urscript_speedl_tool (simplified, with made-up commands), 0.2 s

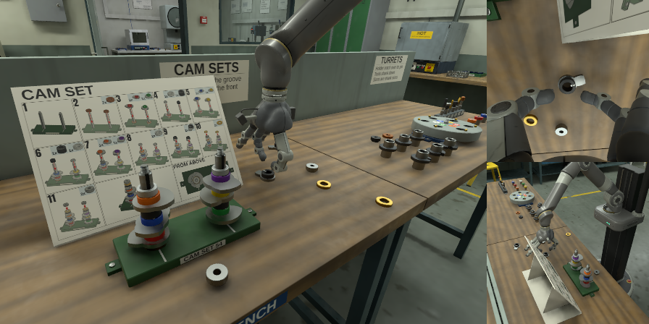R 77 316 665, -1 100 1, -43 -1 90, 44, tips 0 -35 158, 30 125 157, 0 32 160, -30 125 157. Camera 362, 1 43 90, 100 -3 0

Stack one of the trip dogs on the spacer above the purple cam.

speedl(in_tool([0.000, 0.000, 0.076, 0.00, 0.00, 0.00]), a=5)
rq_move(182)
set_thumb([0.000, 0.000, 0.000])
set_index([0.000, 0.000, 0.000])
set_middle([0.000, 0.000, 0.000])
set_ring([0.000, 0.000, 0.000])
